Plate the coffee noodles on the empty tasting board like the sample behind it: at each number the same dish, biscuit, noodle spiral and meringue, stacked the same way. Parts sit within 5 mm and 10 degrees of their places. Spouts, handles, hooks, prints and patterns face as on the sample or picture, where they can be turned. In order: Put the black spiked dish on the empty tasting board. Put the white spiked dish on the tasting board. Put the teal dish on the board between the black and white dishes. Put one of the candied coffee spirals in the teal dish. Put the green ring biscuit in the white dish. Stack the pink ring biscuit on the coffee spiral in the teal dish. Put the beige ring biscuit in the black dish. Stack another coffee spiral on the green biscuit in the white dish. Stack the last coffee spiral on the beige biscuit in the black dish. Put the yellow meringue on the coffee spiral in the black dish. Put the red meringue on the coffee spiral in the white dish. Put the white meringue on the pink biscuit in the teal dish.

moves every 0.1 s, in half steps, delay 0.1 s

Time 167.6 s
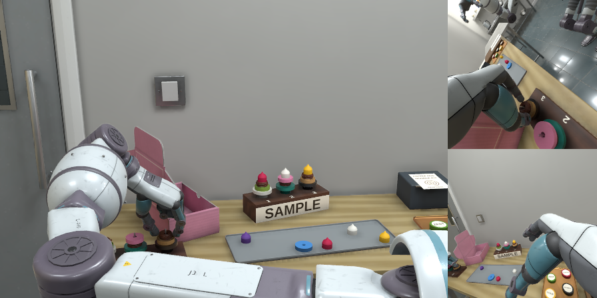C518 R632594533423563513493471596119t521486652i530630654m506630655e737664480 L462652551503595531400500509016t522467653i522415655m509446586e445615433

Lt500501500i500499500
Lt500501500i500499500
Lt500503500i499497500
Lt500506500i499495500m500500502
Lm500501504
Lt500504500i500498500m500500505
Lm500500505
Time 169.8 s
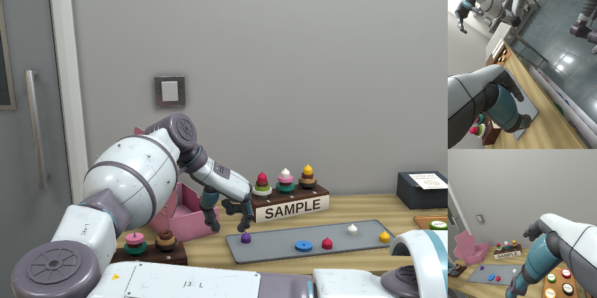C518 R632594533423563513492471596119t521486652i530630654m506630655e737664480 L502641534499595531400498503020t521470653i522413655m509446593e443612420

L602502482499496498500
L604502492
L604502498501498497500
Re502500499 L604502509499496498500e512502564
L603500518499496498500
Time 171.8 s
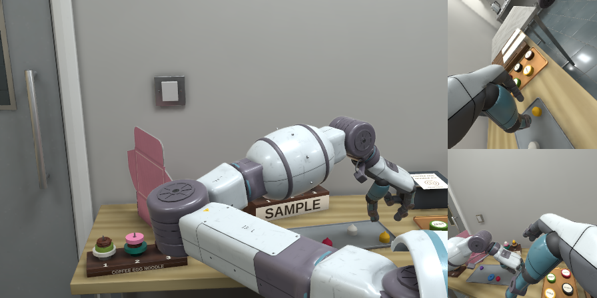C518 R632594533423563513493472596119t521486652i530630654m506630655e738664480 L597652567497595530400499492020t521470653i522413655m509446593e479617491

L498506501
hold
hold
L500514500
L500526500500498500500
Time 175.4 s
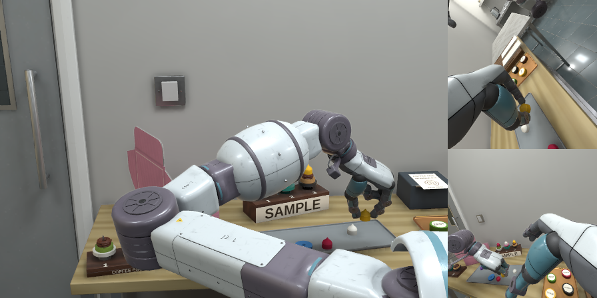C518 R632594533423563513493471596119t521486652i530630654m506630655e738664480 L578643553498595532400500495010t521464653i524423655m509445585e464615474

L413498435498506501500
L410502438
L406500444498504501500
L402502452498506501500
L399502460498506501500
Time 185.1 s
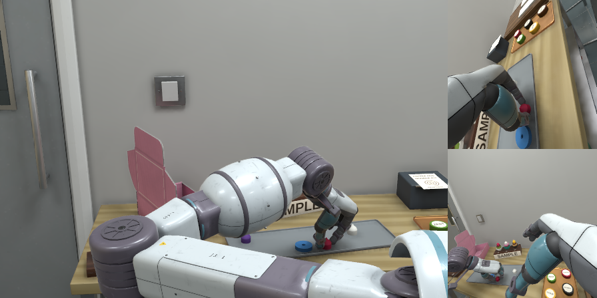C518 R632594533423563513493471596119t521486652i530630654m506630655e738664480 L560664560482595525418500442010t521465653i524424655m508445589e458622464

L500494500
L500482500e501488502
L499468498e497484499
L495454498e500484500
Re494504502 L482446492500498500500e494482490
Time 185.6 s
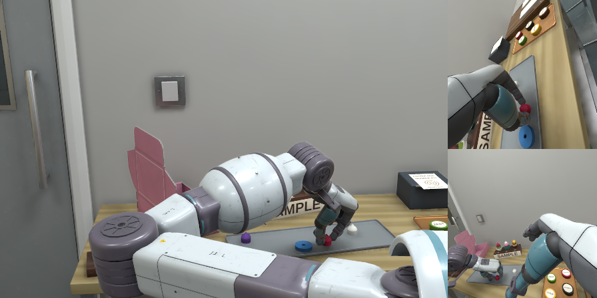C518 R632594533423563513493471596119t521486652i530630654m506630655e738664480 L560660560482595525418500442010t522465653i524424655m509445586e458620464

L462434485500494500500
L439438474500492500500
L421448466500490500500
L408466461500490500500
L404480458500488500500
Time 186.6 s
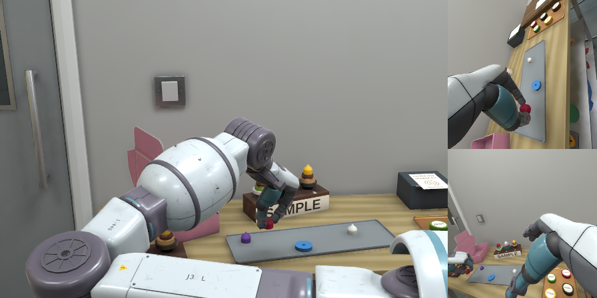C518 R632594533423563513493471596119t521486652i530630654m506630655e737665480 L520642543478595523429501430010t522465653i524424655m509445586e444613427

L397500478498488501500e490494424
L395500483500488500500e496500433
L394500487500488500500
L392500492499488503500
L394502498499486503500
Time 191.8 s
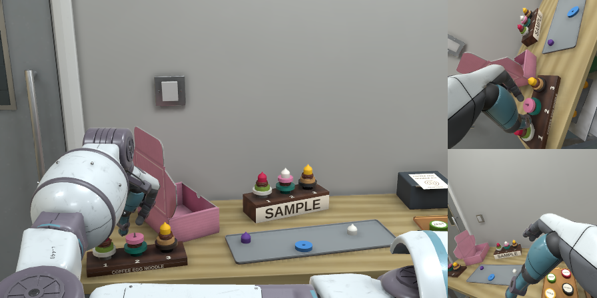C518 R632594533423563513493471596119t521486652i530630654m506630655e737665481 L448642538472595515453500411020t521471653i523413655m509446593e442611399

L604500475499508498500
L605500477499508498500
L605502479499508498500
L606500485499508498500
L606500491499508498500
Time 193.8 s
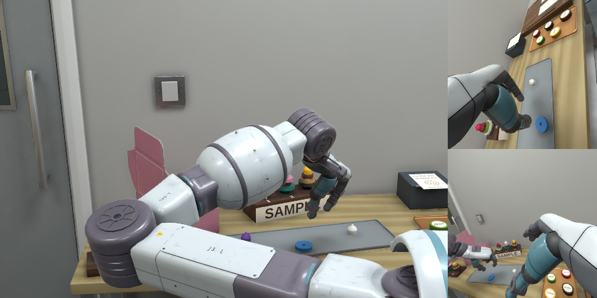C518 R632594533424563513493472596119t521486652i530630654m506630655e737664480 L556642559478595522429499430021t521471653i523413655m509446593e459616466

L580520568502508499500
L571530561502506499500e553510565
L557540549502506499500e542512548
L538544532e529516530
L517540515502502499500
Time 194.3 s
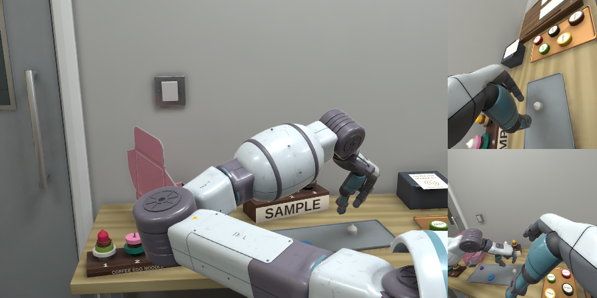C518 R632594533423563513493472596119t521486652i530630654m506630655e737665481 L577649576479595523424499434021t521471653i523413655m509446593e474619487

L501526504
hold
hold
L500500500
hold
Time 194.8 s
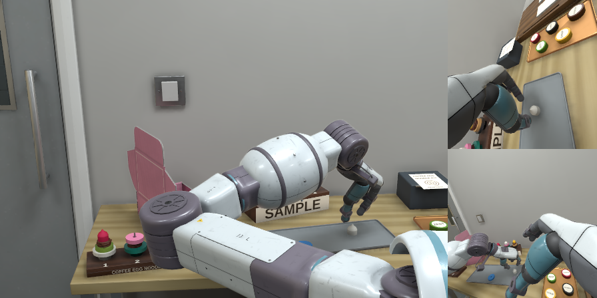C518 R632594533423563513493471596119t521486652i530630654m506630655e737664480 L579654578480595523424500435021t521471653i523413655m509446593e476621488

L500508500
L500518500
L500528500
L500534500
L500534500
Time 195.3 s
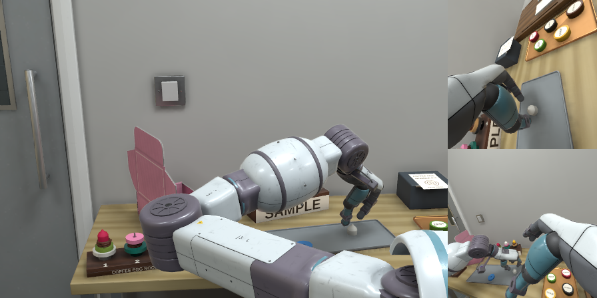C518 R632594533423563513493471596119t521486652i530630654m506630655e737665480 L579657578480595524424500435021t521471653i523413655m509446593e476623488

L498526501
L500516500
L500506500
L500502500
Lt500498500i500501500
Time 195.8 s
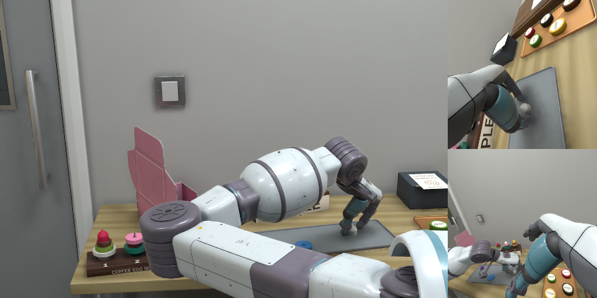C518 R632594533423563513493471596119t521486652i530630654m506630655e737665480 L579664578480595524424500435021t521471653i523413655m509446593e475626487

Lt500495500i500504500
hold
Lt500496500i500504500
Lt500496500i500504500
Li501504500
Lt500496500i501505500
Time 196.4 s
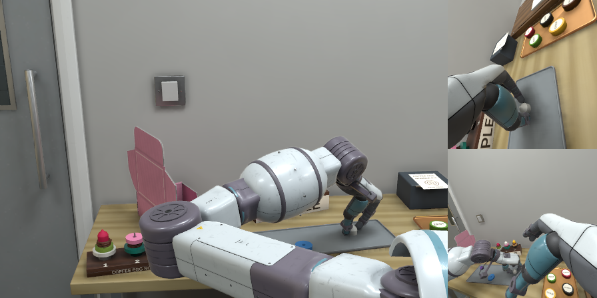C518 R632594533423563513493471596119t521486652i530630654m506630655e737665480 L579664578480595524424500435013t522465653i523418655m509446593e475626487

Lt499496500i500504500
Lt499500500i500501500
Lt500498499i500503499m500500498
Lm500500496
Lt501495499i500504499
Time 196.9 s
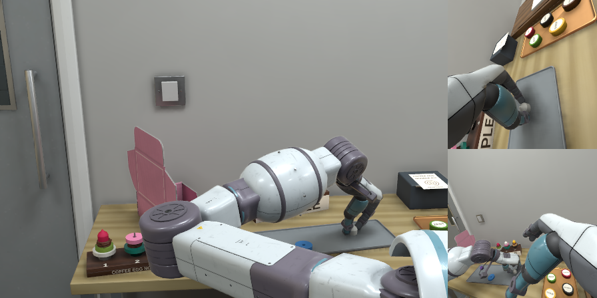C518 R632594533423563513493471596119t521486652i530630654m506630655e737665480 L579664578480595524424500435009t521463653i523421655m509446593e475626487

Lm500500496
Lm500500496
hold
L500498500
L500488500
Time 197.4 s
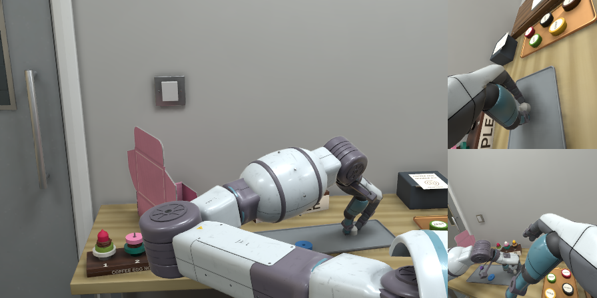C518 R632594533423563513493471596119t521486652i530630654m506630655e737665480 L579664578480595524424500435008t521462653i523422655m509445586e475626487

L500474500
L500460500e501478504
L500448500e499472503
L497428499e499468503
L494410496
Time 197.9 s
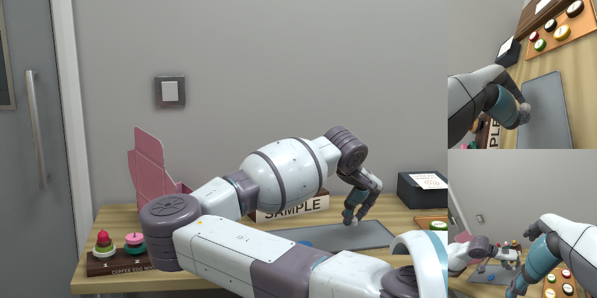C518 R632594533423563513493471596119t521486652i530630654m506630655e737665480 L579656578480595524424500435008t521462653i523422655m509446586e475622488

L489398494
L486396491
L478396487500498500500e496458495
L470400484500496500500e491452488
L456406476
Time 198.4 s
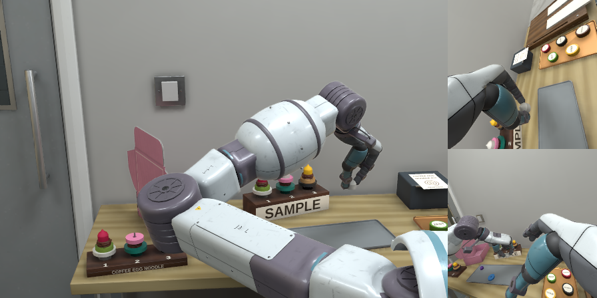C518 R632594533423563513493471596119t521486652i530630654m506630655e737665480 L575629576480595524424500435008t521462653i523422655m509446586e475612488

L445414470498496501500
L432428464498494501500
L424442459500492500500
L416462453500492500500
L408478450498492501500e449496430
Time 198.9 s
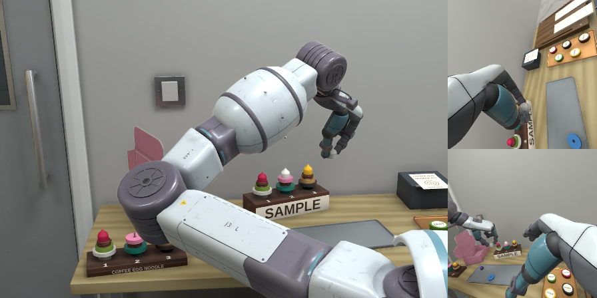C518 R632594533423563513493471596119t521486652i530630654m506630655e737665480 L559608567479595523427500431008t521462653i523422655m509446586e468604479

L406490451498492501500e448500419
L405496453500492500500
L402500456500492500500
L399502462498492501500
L399500466498492501500
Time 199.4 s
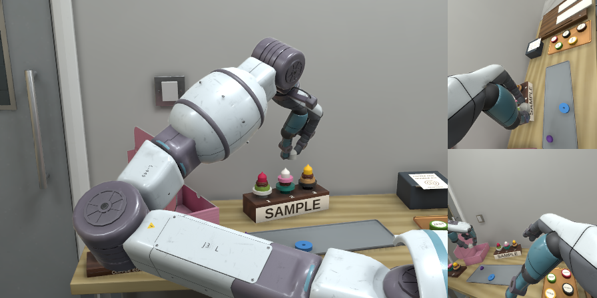C518 R632594533423563513493471596119t521486652i530630654m506630655e737665480 L533604554478595522433501426008t521462653i523422655m509446586e454606457

L397500471498492501500
L396500476498492501500
L394500481499492503500
L394500487500492500500
L394500492500492500500
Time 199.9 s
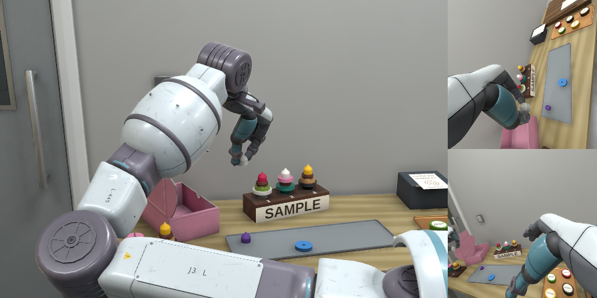C518 R632594533423563513493471596119t521486652i530630654m506630655e737665480 L505605546476595519438500422008t521462653i523422655m509446586e446609436

L392500499498492501500
L394500502499492503500
L394506504501492502500
L393514507501492502500
L398526507500492500500
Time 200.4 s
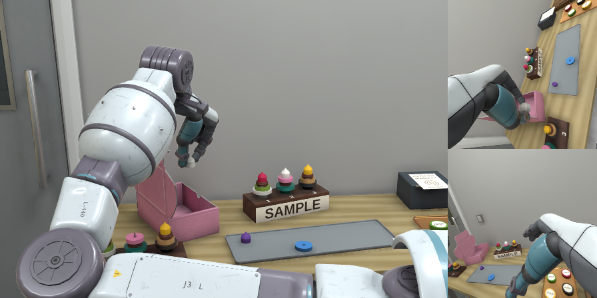C518 R632594533423563513493471596119t521486652i530630654m506630655e737665480 L476605545475595517444500417008t521462653i523422655m509446586e444610424

L404542507500492500500
L414560505501494502500
L427576505501494502500e495508464
L446588504e495512464
L462596502e495510464
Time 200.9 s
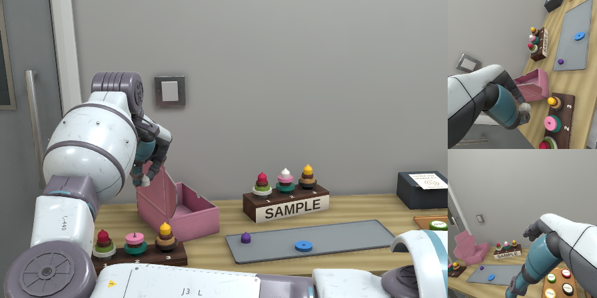C518 R632594533423563513493471596119t521486652i530630654m506630655e737665481 L451619546474595515449500414008t521462653i523422655m509446586e442611416

L478592500501498502500
L489582500
L497562499
L498540501
L500520500
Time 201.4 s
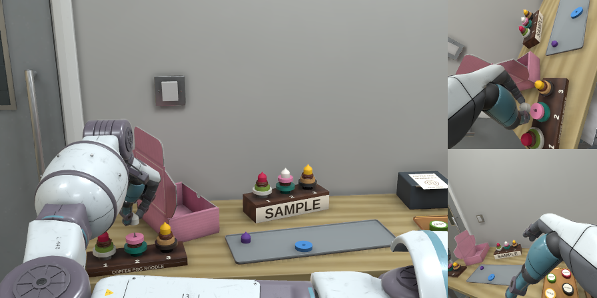C518 R632594533423563513493471596119t521486652i530630654m506630655e737665480 L445641547473595515450499413008t521462653i523422655m509446586e442612408

hold
hold
hold
hold
L501506502
L501512502
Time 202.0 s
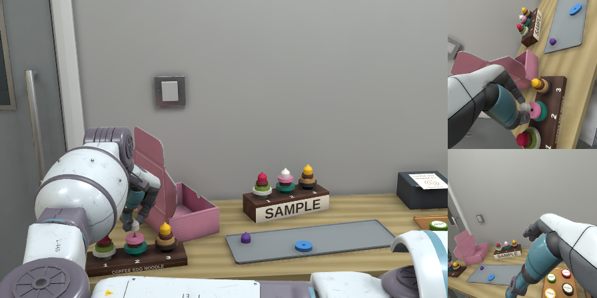C518 R632594533423563513493471596119t521486652i530630654m506630655e737665480 L445644547473595515450500413008t521462653i523422655m509446586e442612407

L500516500
L500516500
L500514500
L500512500
L500508500
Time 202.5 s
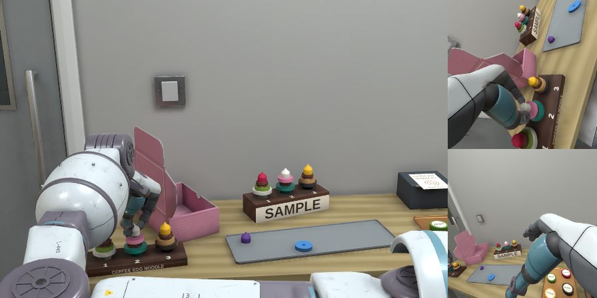C518 R632594533423563513493471596119t521486652i530630654m506630655e737665480 L445648547473595515450499413008t521462653i523422655m509446586e442612407

hold
hold
hold
Lt501498500i500502500
Lt500499500i500501500
Lt500501500i500499500
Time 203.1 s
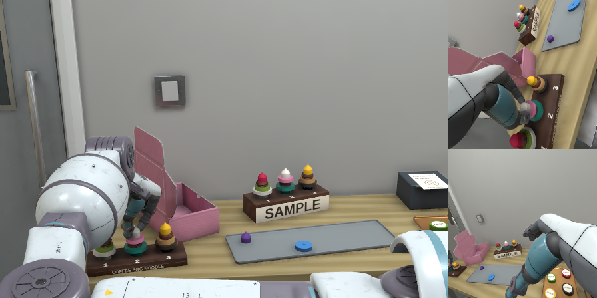C518 R632594533423563513493471596119t521486652i530630654m506630655e737665480 L445649547473595515450500413008t521462653i523421655m509446586e442612407

hold
Lt500501500i500499500
Lt500501500i500498500
Lt500505500i499495500
Lt500505500i499495500m500500503
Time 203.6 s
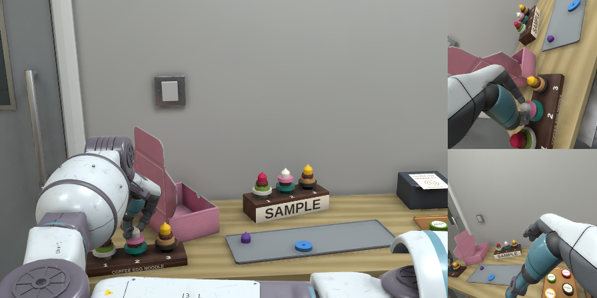C518 R632594533423563513493471596119t521486652i530630654m506630655e737665480 L445649547473595515450500413011t521464653i523420655m509446586e442612407

hold
Lt500502500
Lm500500503
hold
L500494500t500502500i500498500m500500503
L500482500t500505500i499495500m500500503
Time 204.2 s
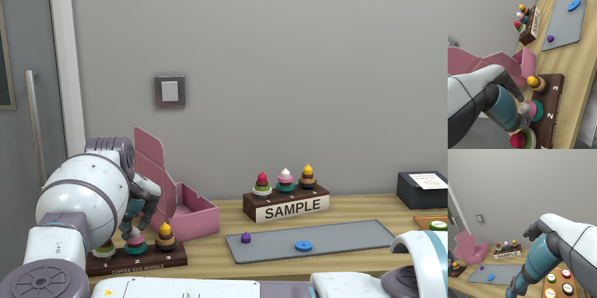C518 R632594533423563513493471596119t521486652i530630654m506630655e737665480 L445648547473595515450500413018t521469653i522415655m509446591e442612407

L500462500t500509500i499492500
L500440500t500511500i499490500
L504424494t500511500i499489500
L512410487t501510500i500490500
L523412472
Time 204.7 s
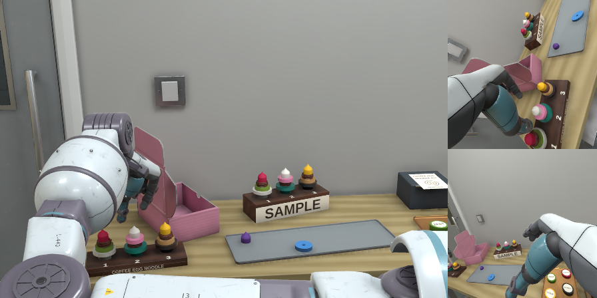C518 R632594533423563513493471596119t521486652i530630654m506630655e737665480 L445636546473595515450500413036t521481653i521403655m509446593e442612409

L538424453t500504500e499502485
L547444443e499506475
L547462443
L540478453499500498500
L528486466
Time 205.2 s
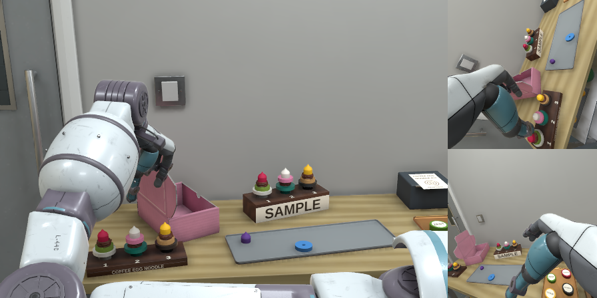C518 R632594533423563513492471596119t521486652i530630654m506630655e737665480 L456617533472595516450500413046t521487653i522397655m509446593e442612404

L517494483
L506498493
L502500499
hold
hold
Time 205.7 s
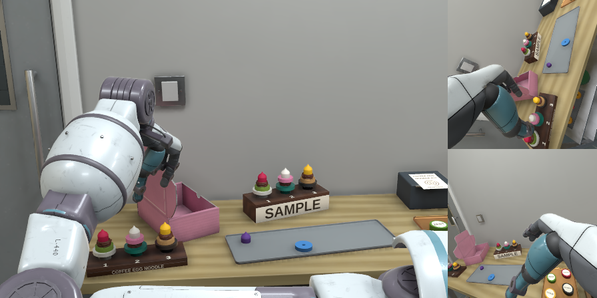C518 R632594533423563513493471596119t521486652i530630654m506630655e737665480 L459616530473595516450500413046t521487653i522397655m509446593e442612401

hold
hold
hold
hold
hold
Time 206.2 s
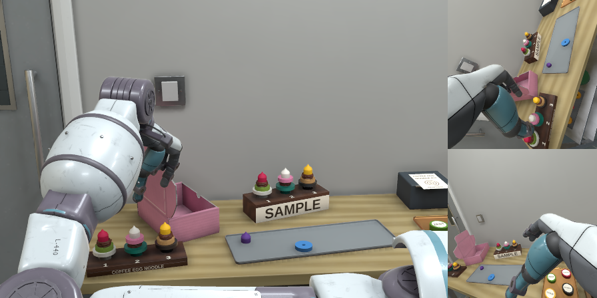C518 R632594533423563513493471596119t521486652i530630654m506630655e737665480 L459616530473595515450500413046t521487653i522397655m509446593e442612401

done
